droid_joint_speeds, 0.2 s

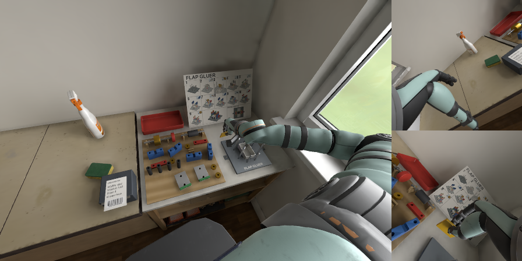R joints 5 78 -24 126 33 -64 91, 427 -383 872, 20 -8 -98, 96 -17 21, 1, tips 13 32 105, 18 44 106, 3 46 105. L joints 37 136 -52 141 82 -25 59, 338 395 1030, -1 0 -100, -100 0 1, 81, tips 13 10 103, 18 -89 104, 3 -90 105. Torso joints 262. Base. Head -27 44. Camera 118 -38 1385, 56 -33 -76, -46 -89 5

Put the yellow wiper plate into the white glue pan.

[-1.38, 0.63, 0.86, -0.09, -1.10, 1.11, 0.46, 1.00, 0.000, 0.000, 0.000, 0.000, 0.000, 0.000, 0.000, 0.000, 0.000, 0.00, -0.01, 0.01, 0.00, -0.01, -0.01, 0.01, 0.00, 0.000, 0.000, 0.000, 0.000, 0.000, 0.000, 0.000, 0.000, 0.000, 0.000, 0.000, 0.000, 0.00, 0.00, 0.00]
